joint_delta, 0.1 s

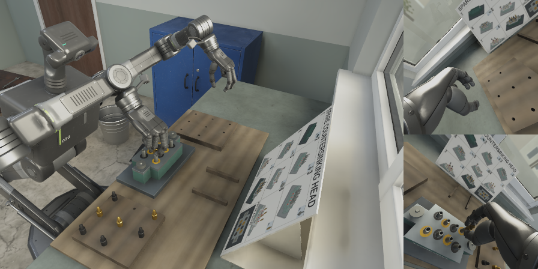R joints 141 25 -91 105 -95 92 -99, 520 -44 119, 3 -4 -100, 100 -3 4, 8, tips 16 33 124, 24 55 125, 6 57 126, -10 43 56, -22 42 51. L joints 143 61 -92 92 91 -87 29, 564 346 164, 0 0 -100, -100 4 0, 37, tips 15 -21 124, 24 -72 125, 6 -73 125, -10 -40 66, -21 -39 60. Torso joints 107. Base. Camera 875 -550 633, -31 74 -60, 91 42 5

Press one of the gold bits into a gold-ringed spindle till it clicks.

R513495509477510511481505t499496500i500505500m500504499r500500501l501499501 L500500500500500500500499t501500500i500500501m499501500r500500499l500500499 B500500500
